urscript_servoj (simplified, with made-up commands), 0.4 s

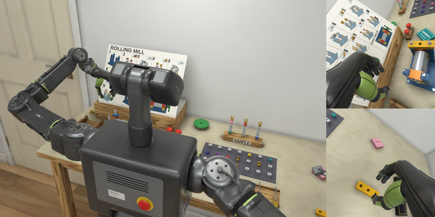R joints 115 124 -102 110 79 -67 1, 276 -588 70, -1 0 -100, 97 -24 -1, 37, tips 15 21 125, 24 73 125, 6 73 125, -10 40 66, -22 39 59. L joints 86 76 -61 96 106 -82 -21, 452 362 211, 0 0 -100, -71 70 0, 36, tips 15 -21 124, 21 -72 125, 4 -73 125, -12 -73 122, -27 -75 109. Torso joints 366. Base. Camera -545 -265 821, 81 29 -51, 35 -94 2
right: servoj([2.0143, 2.1569, -1.7862, 1.9267, 1.3835, -1.1632, 0.0175])
right: rq_move(157)
right: set_thumb([0.015, 0.021, 0.125])
right: set_index([0.024, 0.073, 0.125])
right: set_middle([0.006, 0.073, 0.125])
right: set_ring([-0.010, 0.040, 0.066])
right: set_little([-0.022, 0.039, 0.059])
left: servoj([1.5063, 1.3196, -1.0560, 1.6822, 1.8553, -1.4239, -0.3744])
left: rq_move(159)
left: set_thumb([0.015, -0.021, 0.124])
left: set_index([0.021, -0.072, 0.125])
left: set_middle([0.004, -0.073, 0.125])
left: set_ring([-0.012, -0.073, 0.122])
left: set_little([-0.027, -0.075, 0.109])
set_torso([0.366])
set_base([0.000, 0.000, 0.0000])

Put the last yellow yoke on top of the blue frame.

right: servoj([2.0110, 2.1579, -1.8020, 1.9292, 1.3755, -1.1445, 0.0220])
right: rq_move(156)
right: set_ring([-0.010, 0.041, 0.066])
right: set_little([-0.021, 0.039, 0.059])
left: rq_move(158)
left: set_thumb([0.015, -0.020, 0.124])
left: set_middle([0.004, -0.072, 0.125])
set_base([0.000, 0.000, -0.0002])
